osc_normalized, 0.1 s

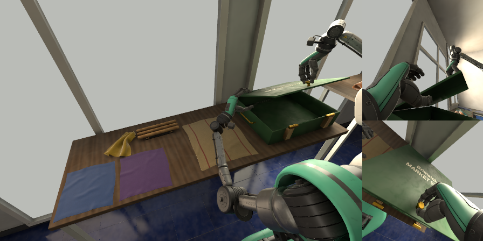R 516 -252 284, -43 0 -90, 90 1 -43, 14, tips 16 31 124, 21 62 126, 4 59 125, -12 54 122, -28 56 109. L 573 13 217, 2 -100 -3, -52 2 -85, 60, tips 15 -9 124, 21 -84 126, 4 -84 125, -12 -85 122, -27 -87 110. Base. Camera -29 514 700, 75 -17 -63, -29 -95 -8

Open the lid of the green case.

[0.007, -0.001, 0.003, 0.000, 0.000, 0.000, 1.00, 0.000, 0.000, 0.000, 0.000, 0.000, 0.000, 0.000, 0.000, 0.000, 0.000, 0.000, 0.000, 0.000, 0.000, 0.000, 0.001, -0.006, -0.004, -0.008, -0.004, -0.012, -0.26, 0.000, 0.000, 0.000, 0.000, 0.000, 0.000, 0.000, 0.000, 0.000, 0.000, 0.000, 0.000, 0.000, 0.000, 0.000, 0.000, 0.000, 0.000]
